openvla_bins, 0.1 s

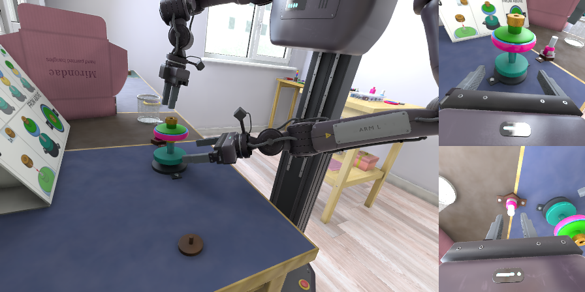R -172 -144 746, -26 91 31, 63 41 -66, 35. L -69 12 615, -96 10 26, 21 -37 91, 107. Base. Camera 1173, 12 -91 -40

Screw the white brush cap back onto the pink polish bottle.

132 123 128 125 125 134 82 131 126 126 128 128 128 247 128 128 128
